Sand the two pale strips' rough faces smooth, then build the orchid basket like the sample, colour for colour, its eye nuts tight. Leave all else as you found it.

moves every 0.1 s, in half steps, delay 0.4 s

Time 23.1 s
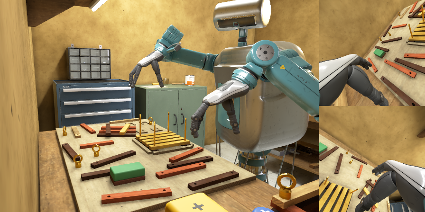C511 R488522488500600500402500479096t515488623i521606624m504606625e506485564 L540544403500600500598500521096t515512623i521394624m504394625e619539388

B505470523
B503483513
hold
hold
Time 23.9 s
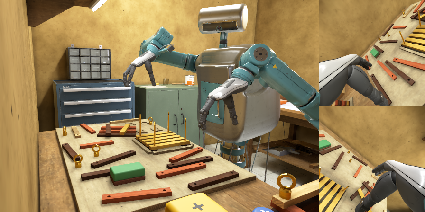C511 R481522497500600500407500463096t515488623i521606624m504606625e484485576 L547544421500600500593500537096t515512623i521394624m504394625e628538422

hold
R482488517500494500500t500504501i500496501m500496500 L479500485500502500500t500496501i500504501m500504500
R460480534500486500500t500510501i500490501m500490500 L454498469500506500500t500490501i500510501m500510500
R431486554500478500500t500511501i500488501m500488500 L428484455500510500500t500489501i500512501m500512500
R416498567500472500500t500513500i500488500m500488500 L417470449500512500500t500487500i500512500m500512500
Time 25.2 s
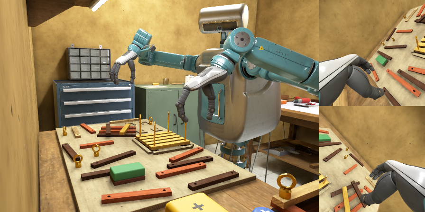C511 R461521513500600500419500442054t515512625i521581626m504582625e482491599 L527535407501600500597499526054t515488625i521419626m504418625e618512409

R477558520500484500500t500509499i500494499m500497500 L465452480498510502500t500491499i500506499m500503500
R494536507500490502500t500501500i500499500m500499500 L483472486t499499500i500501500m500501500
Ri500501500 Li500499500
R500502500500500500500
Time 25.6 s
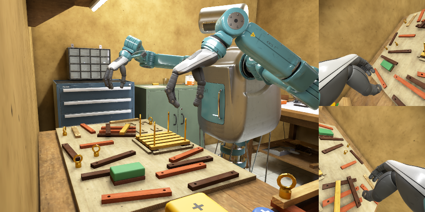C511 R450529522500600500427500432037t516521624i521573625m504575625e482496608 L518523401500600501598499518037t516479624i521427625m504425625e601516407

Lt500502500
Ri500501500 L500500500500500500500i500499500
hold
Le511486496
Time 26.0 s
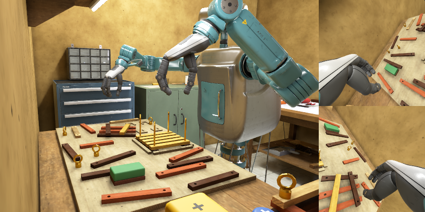C511 R447537524499600500433500426033t515523624i521571625m504572625e483501612 L513517398500600500599500513033t515477624i521429625m504428625e592514408

Le528466492
L500498500e530462492
Le530460494
Le528462496
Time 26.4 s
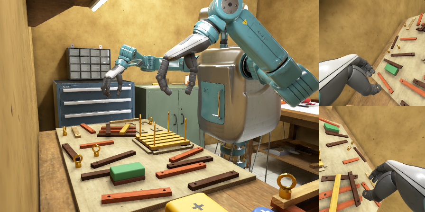C511 R447537524500600500433500426036t515522624i521572625m504572625e483501612 L513517398500600500599500513036t515479624i521428625m504428625e592514408

Le519472498
Le515476499
Le516472500
Le518470500
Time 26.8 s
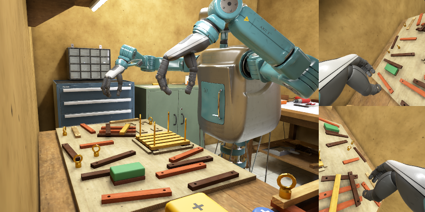C511 R447537524500600500433500426036t515522624i521572625m504572625e483501612 L513517398500600500599500513036t515479624i521428625m504428625e597507406

hold
Le510480500
L500502500e512476501
Le510476500
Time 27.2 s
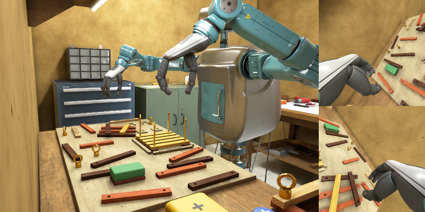C511 R447537524500600500433500426036t515522624i521572625m504572625e483501612 L513517398500600500599500513036t515479624i521428625m504428625e601501406

Re500502500 Le508480502
Re500504500 Le508480502
Re500504500 Le508480502
hold
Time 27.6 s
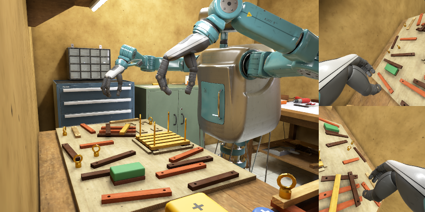C511 R447537524500600500433500426036t515522624i521572625m504572625e483501612 L513517398500600500599500513036t515479624i521428625m504428625e603496406

Le505490503
hold
hold
hold
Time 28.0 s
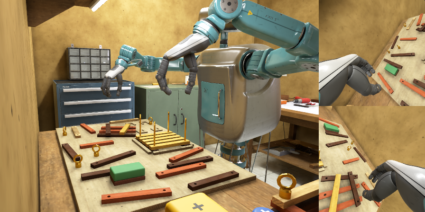C511 R447537524500600500433500426036t515522624i521572625m504572625e483502611 L513517398500600500599500513036t515479624i521428625m504428625e605491407

hold
Re500486502
Re502468509
R500498498e504456509
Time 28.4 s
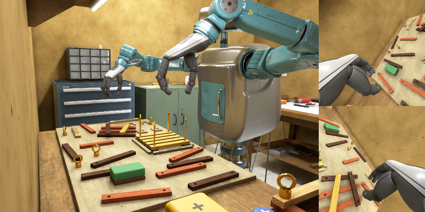C511 R447537524500600500433500426036t515522624i521572625m504572625e483501611 L513517398500600500599500513036t515479624i521428625m504428625e606490407

Re505454505
Re506452501
Re508452502
Re508454500
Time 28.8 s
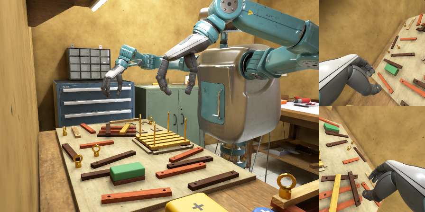C511 R447537524500600500433500426036t515521624i521572625m504572625e483498612 L513517398500600500599500513036t515479624i521428625m504428625e605490407

hold
hold
hold
R500500502
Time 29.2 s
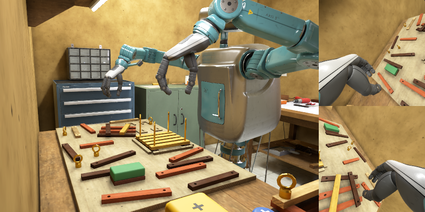C511 R447537524500600500433500426036t515521624i521572625m504572625e484488612 L513517398500600500599500513036t515479624i521428625m504428625e605490407

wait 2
R500498500
Re500500502 L500498500e500504500
Re500504502 Le496510499
R500500500e497512503 Le494518499
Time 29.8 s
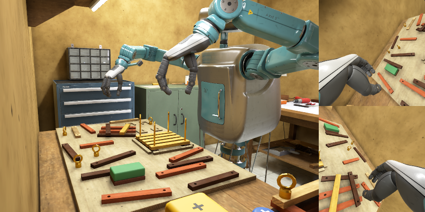C511 R447537524500600500433500426036t515521624i521572625m504572625e485485612 L513517398500600500599500513036t515479624i521428625m504428625e605490407

Re495516503 L500498500e492524498
Re495520503 Le491530496
Re495520503 Le488528497
Re493522503 Le488528497
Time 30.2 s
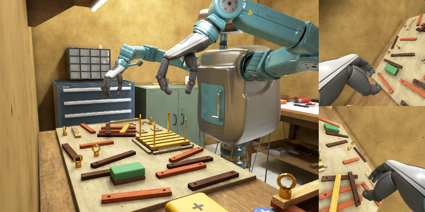C511 R447537524500600500433500426036t515521624i521572625m504572625e485485612 L513517398500600500599500513036t515479624i521428625m504428625e605491407

R502500500e491528502 Le484534497
Re491528502 Le482536496
Re492528500 Le482532496
Re492526500 Le482530496
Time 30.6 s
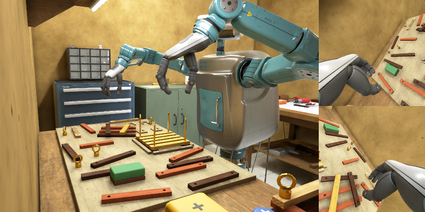C511 R447536524500600500433500426036t515521624i521572625m504572625e483489613 L514516398500600500599500513036t515479624i521428625m504428625e603497406

R500500500e492524500 L500500500e482528496
Re492522498 Le484526497
Re494520499 Le486522497
R500502500e494516499 L500500500e488516499
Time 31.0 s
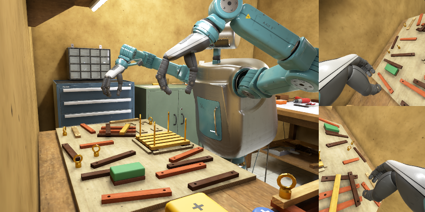C511 R447536524500600500433500426036t515521624i521572625m504572625e482495613 L513516398500600500599500513036t515479624i521428625m504428625e599504405

Re496512499 L500502500e494514499
hold
hold
hold
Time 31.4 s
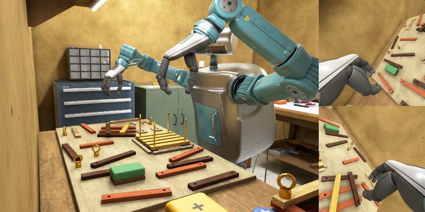C511 R447536524500600500433500426036t515521624i521572625m504572625e480500613 L513516398500600500599500513036t515479624i521428625m504428625e596509405

hold
hold
hold
R487506483498512500500t500502500i500499500
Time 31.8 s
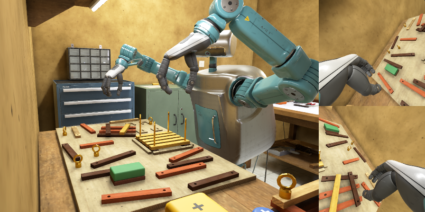C511 R447536524500600500433500426036t515521624i521572625m504572625e480501612 L514516398500600500599500513036t515479624i521428625m504428625e595511404

R476520468498526500500t500506499i500497499m500498499
R475554464500540500500t500502500i500499500m500499500
R480588471500550500500t500499500
R486604481500554500500e484520453
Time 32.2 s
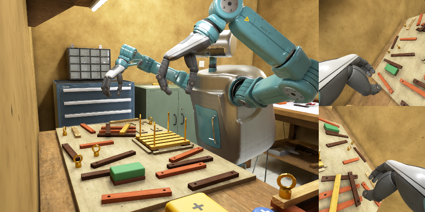C511 R447537524500600500432500427036t515522624i521572625m504572625e480502612 L514517398500600500599500513036t515479624i521428625m504428625e595511404

R492604490500552500500e486520454
R497584495500542502500e489520467
R500560498500530502500e491518474
R502532500500516500500e496510483
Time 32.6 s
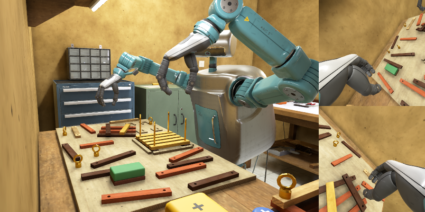C511 R442550517500600500413500451032t515524624i521571625m504571625e477503603 L514517398500600500599500513036t515479624i521428625m504428625e595511404

hold
R498502500
hold
R500502500
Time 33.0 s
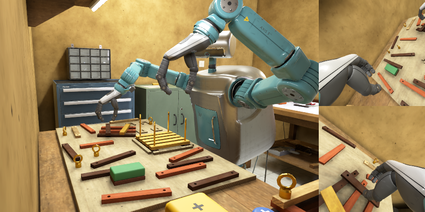C511 R442566516500600500403500476034t515523624i521571625m504571625e474507596 L514516398500600500599500513036t515479624i521428625m504428625e594511404

R500516500
R500534500
R500540502
R500538500t500502500i500498500m500497500
R500522500t500507500i500492500m500492500
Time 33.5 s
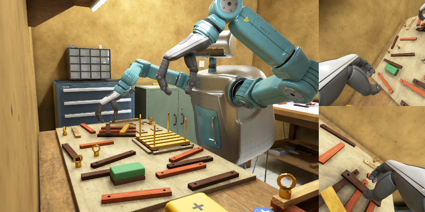C511 R441567516500600500403500477034t515523624i521571625m504571625e474507595 L513517398500600500599500513036t515479624i521428625m504428625e595511404

R500510500t500511500i500488500m500488500
R500504500t500506500i500494500m500496500
Rt500503499i500498499m500499499
Rt501509497i500496498m500499498
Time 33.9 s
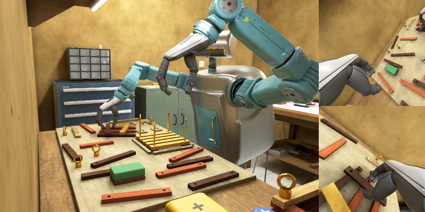C511 R441574517500600500403500477033t515523624i521571625m504571625e473511594 L513517398500600500599500513036t515479624i521428625m504428625e595511404

Rt501513496i499493497m500496498
hold
Rt501512497i500492498m500495499
R500498500i500492498
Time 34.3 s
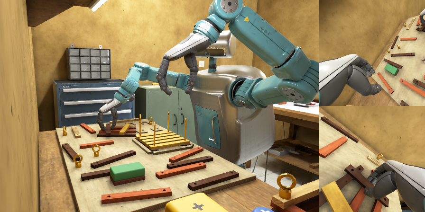C511 R441575516500600500403500477019t515529624i521563625m504564625e473512594 L514517398500600500599500513036t515479624i521428625m504428625e595511404

R498480498500494500500
R498462491500482500500
R495464474500462500500e505484507
R495480456500444500500
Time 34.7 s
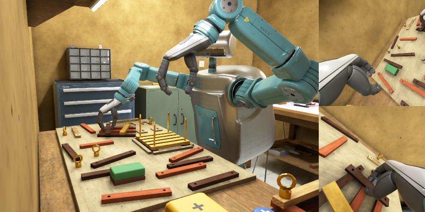C511 R441576516500600500403500477017t515531624i521563625m504563625e473512594 L513517398500600500599500513036t515479624i521428625m504428625e595511404

R494490445500436500500
R492496445498436500500
R492500445498436502500
R492504445500434502500
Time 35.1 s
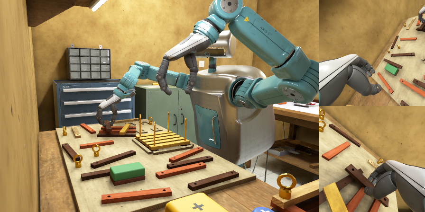C511 R441571515500600500405500468017t515531624i521563625m504563625e473510595 L513517398500600500599500513036t515479624i521428625m504428625e595511404

R493508447500434502500
R493514447500434500500
R494524454500434500500
R494532462500438502500
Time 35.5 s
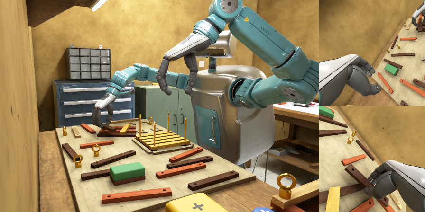C511 R440569502500600500433500426017t515531624i521563625m504563625e472514592 L513517398500600500599500513036t515479624i521428625m504428625e595511404

R496536479500456502500
R500534492500478502500t500509498i500494499m500497499e505520479
R500522500500492502500t500503499i500498499m500499499
R498508502t500499500i500501500m500501500 L500500500
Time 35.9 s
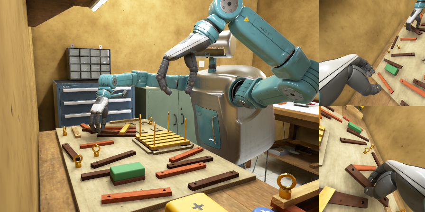C511 R438572491501600500475500403017t515531624i521563625m504563625e472523580 L513517398500600500599500513036t515479624i521428625m504428625e595511404

Rt500499500m500501500
Rt500499500i500502500m500502500
Rt500498500i500503500m500503500
Rt500496500i500504500m500504500
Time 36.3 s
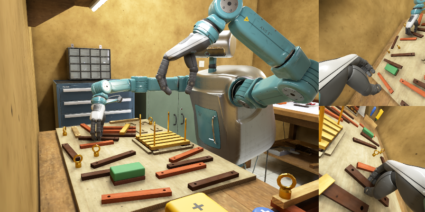C511 R438578488500600499496499400018t515530624i521563625m504563625e473529574 L513517398500600500599500513036t515479624i521428625m504428625e595511404

Rm500504500
Ri500502500
R500494500500498500500t500497500i500503500m500503500
R502476500500492500500
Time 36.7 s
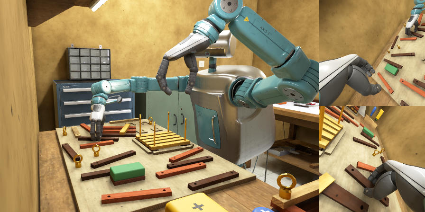C511 R438578488500600499496499400024t515528624i521566625m504566625e473529574 L513517398500600500599500513036t515479624i521428625m504428625e595511404

R503458505500482500500
R512450513500464500500
R519454525500448500500
R525464534500442500500
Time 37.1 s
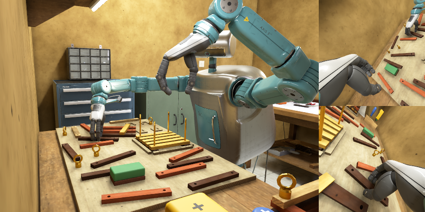C511 R438577489500600500497500400031t515524624i521570625m504570625e473529574 L513517398500600500599500513036t515479624i521428625m504428625e595511404

R532474540500440500500
R536484543502440500500
R535490545502440500500e500492500
R537494547500440498500e500492502
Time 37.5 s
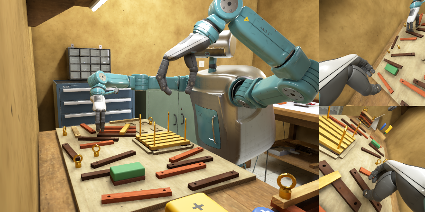C511 R440568492500600499526499403033t515523624i521571625m504571625e473526572 L513517398500600500599500513036t515479624i521428625m504428625e595511404

R537494547500440498500
R537498547502440500500
R537500547502440500500
R537504547502440500500
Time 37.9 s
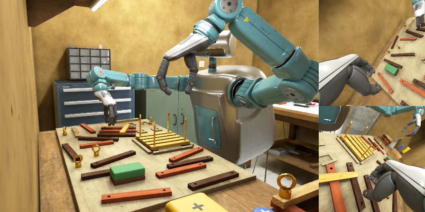C511 R448564501500600499565500424033t515523624i521571625m504571625e473525572 L513517398500600500599500513036t515479624i521428625m504428625e595511404

R535508545502442500500
R529516537502446500500
R523518528500456498500e499504504
R512512513500476498500
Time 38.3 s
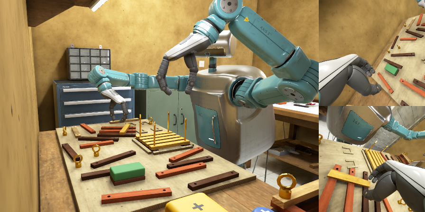C511 R455563511500600499591500459033t515523624i521571625m504571625e473525573 L513517398500600500599500513036t515479624i521428625m504428625e595511404

R503504505
hold
R500500500
R500504500500500500500
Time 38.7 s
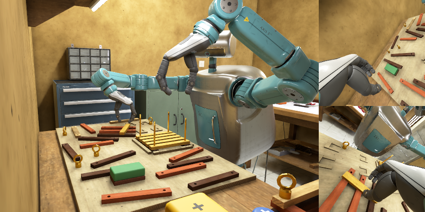C511 R461566518500600499600500494033t515523624i521571625m504571625e472527575 L513517398500600500599500513036t515479624i521428625m504428625e595511404

R500520500
R498536500502500500500
R498540500
R500534500t500504500i500497500m500496500
R500520500t500510500i500491500m500491500
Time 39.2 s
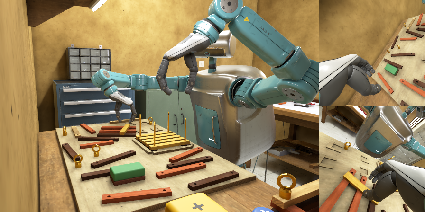C511 R461567519500600499600500495033t515523624i521571625m504571625e472527575 L513517398500600500599500513036t515479624i521428625m504428625e595511404

R500508500t500512500i500489500m500488500
R500504500t500502500i500499500m500499500
Rt501506498i500498499m500500499
Rt501512496i499495498m500498498
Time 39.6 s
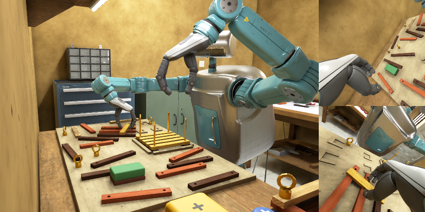C511 R461574519500600500600500495032t515523624i521570625m504570625e472531575 L513517398500600500599500513036t515479624i521428625m504428625e595511404

Rt501513496i499492497m501496498
Ri500491497m501495498
hold
R500494500500502500500i500492498
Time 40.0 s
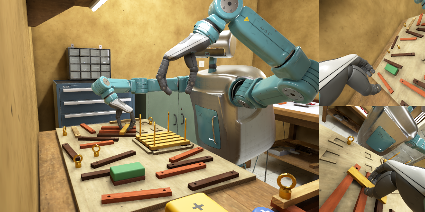C511 R461576519500600500600500495020t515530624i521564625m504565625e472532575 L513517398500600500599500513036t515479624i521428625m504428625e595511404

R497474503500510500500t501512497
R492460510500522500500
R478468526500542500500
R467482540500558500500e493492578
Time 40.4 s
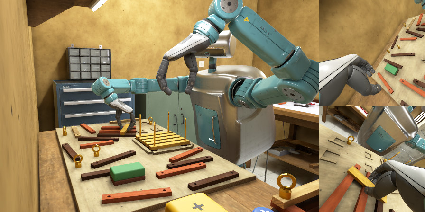C511 R461576519500600500600500495017t515532624i521564625m505564625e472532575 L513517398500600500599500513036t515479624i521428625m504428625e595511404

R463492545500564500500e497496589
R463496545498564500500e501502588
R463500545498566500500e506506585
R461502545500566500500e513504583
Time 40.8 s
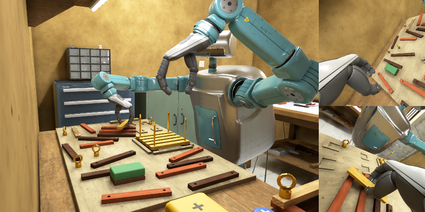C511 R459570521500600500598500478017t515532624i521564625m505564625e471530581 L514517398500600500599500513036t515479624i521428625m504428625e595511404

R463504545500566500500e515502579
R463506545500564500500e520502576
R463508545498564500500e523502573
R464514543498566500500e526502569
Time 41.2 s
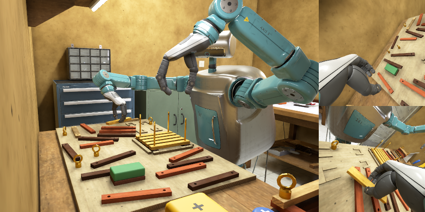C511 R451569531500600500576500435017t515532624i521564625m505564625e471530599 L513517398500600500599500513036t515479624i521428625m504428625e595511404

R469526538500566500500
R475532529500558500500
R486536517500536500500
R494532507500518500500t501508498i499495499m500497500
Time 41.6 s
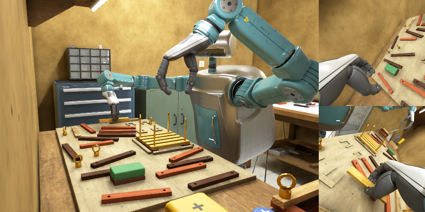C511 R443570540500600500538500407017t515532624i521564625m505564625e475530615 L513517398500600500599500513036t515479624i521428625m504428625e595511404

R500520500t500502500i500499500m500499500
Rt500499500i500501500m500501500
Rt500499500i500501500
R500502500t500498500i500502500m500502500
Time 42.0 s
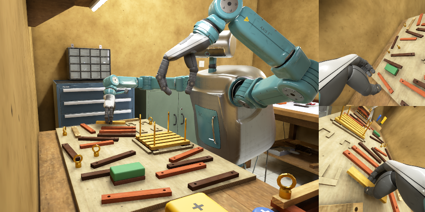C511 R438576547500600500499500400017t515532624i521564625m505564625e480532626 L513517398500600500599500513036t515479624i521428625m504428625e595511404

Rt500498500i500503500m500503500
Rt500496500i500503500m500504500
Rt500496500m500502500
Rt500495500
R500494500t500494500i500502500m500501500
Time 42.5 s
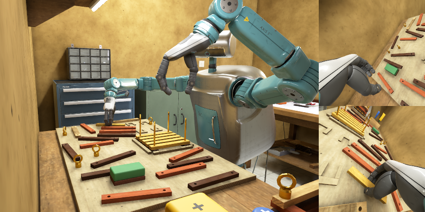C511 R438579547500600500496500400021t515529624i521566625m505566625e480533626 L513517398500600500599500513036t515479624i521428625m504428625e595511404

R500476500t501493500i500503500m500502500
R508458493500498500500t501497500
R524450475500494500500
R538456457500490500500t500501500e491478484
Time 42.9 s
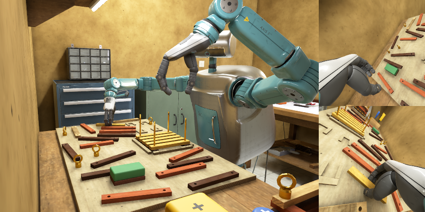C511 R438579547500600500496500400027t515526624i521568625m505569625e480533626 L513517398500600500599500513036t515479624i521428625m504428625e595511404

R549474447500490500500e490482481
R549492447500492500500
R540508458500492500500
R526512473
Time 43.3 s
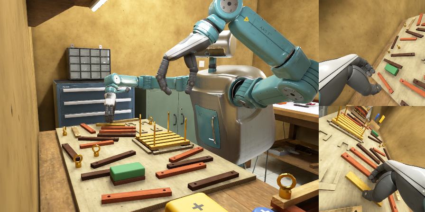C511 R440571544500600500498500400035t515521624i521571625m504571625e480530625 L513517398500600500599500513036t515479624i521428625m504428625e595511404

R511508488
R503502497
hold
hold
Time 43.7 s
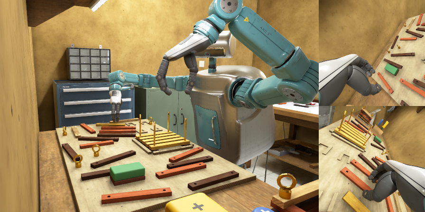C511 R449569534500600500505500400034t515522624i521571625m504571625e478528621 L513517398500600500599500513036t515479624i521428625m504428625e594511404

R498516502
R498534502
R500542502
R500536500t500502500i500498500m500497500
R500522500500498500500t500508500i500492500m500492500
